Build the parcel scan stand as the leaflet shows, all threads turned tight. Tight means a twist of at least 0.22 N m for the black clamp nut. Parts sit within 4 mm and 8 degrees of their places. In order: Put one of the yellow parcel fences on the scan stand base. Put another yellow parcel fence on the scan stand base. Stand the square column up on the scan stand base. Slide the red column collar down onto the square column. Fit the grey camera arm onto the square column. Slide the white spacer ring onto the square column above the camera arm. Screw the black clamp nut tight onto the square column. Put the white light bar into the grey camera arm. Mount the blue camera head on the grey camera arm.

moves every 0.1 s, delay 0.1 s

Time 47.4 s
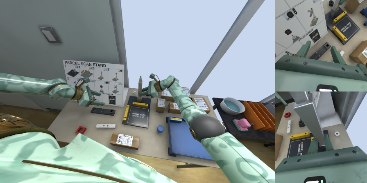C549 R503623353419557512515500599022e557577277 L444615334552579532548504412068e373523284 E522549

hold
hold
R501500498499499500514
hold
hold
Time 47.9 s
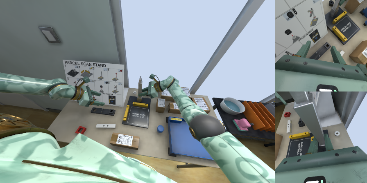C549 R503624353419557512514500599022e556576277 L444615334552579532548504412068e373523284 E522549

hold
hold
hold
hold
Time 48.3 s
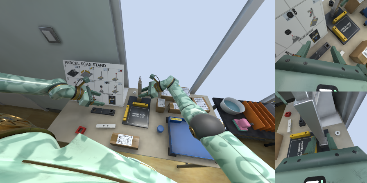C549 R503624353418557511514501599036e556575277 L444615334552579532548504412068e373523284 E522549

R509495499 L496503492498498497500
R519491497 L490507484496496494500
R527489495 L484510477495492491500
R529489492500500500504 L481511473495489490500
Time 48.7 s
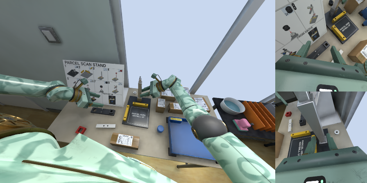C549 R507622353419557511514501599036e559577276 L443617331554578531550500414068e373522283 E522549

R531490488 L480512472496487490500
R531493483500500500506 L480512473497486491500
R535496477 L480513474499484493500
R537498471500500501505 L480513474499483496500
